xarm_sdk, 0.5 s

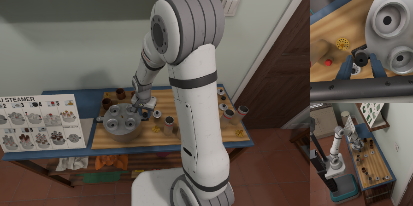R 451 150 128, 0 0 -100, 40 91 0, 37. Base. Camera 0 142 753, 64 -6 -77, -10 -100 0
arm.set_servo_cartesian([451.3, 149.9, 127.5, -179.9, 0.1, 156.2])
arm.set_gripper_position(283)
base.move(0.0, 0.0, 0.0)

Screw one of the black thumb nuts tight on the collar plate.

arm.set_servo_cartesian([451.4, 149.8, 128.0, -179.9, 0.1, 188.1])
arm.set_gripper_position(105)
base.move(-0.1, 0.0, 0.0)
